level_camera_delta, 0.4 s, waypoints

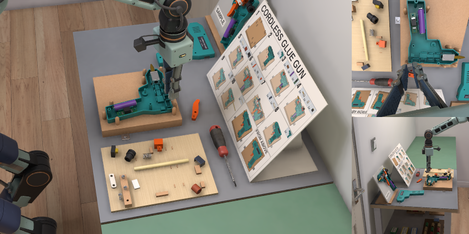R 14 949 975, 0 100 0, -49 0 87, 14. Base. Camera 1880, 2 73 68, 100 -3 0

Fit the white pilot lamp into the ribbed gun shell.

R487512539501534500495 B500500500
